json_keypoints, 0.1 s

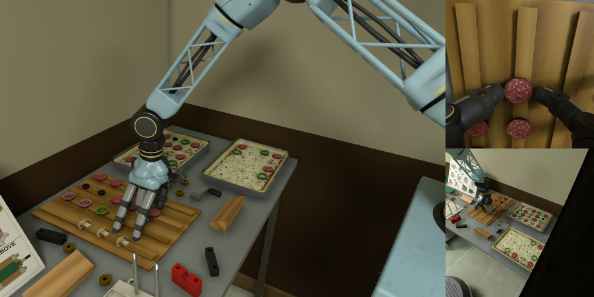R 753 77 915, 0 0 -100, -22 98 0, 35, tips 0 -32 176, 30 113 166, 0 26 177, -30 117 164. Camera 175 573 1515, 51 -72 -46, -79 -61 8
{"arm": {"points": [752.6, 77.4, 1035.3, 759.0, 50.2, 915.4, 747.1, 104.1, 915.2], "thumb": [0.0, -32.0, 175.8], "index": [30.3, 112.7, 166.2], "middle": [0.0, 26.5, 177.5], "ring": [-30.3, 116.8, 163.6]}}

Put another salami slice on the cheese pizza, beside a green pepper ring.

{"arm": {"points": [752.0, 77.4, 1044.1, 756.5, 58.4, 924.1, 747.9, 97.0, 924.2], "thumb": [0.0, -29.5, 175.0], "index": [30.3, 110.5, 167.6], "middle": [0.0, 23.7, 176.8], "ring": [-30.3, 114.4, 166.0]}}
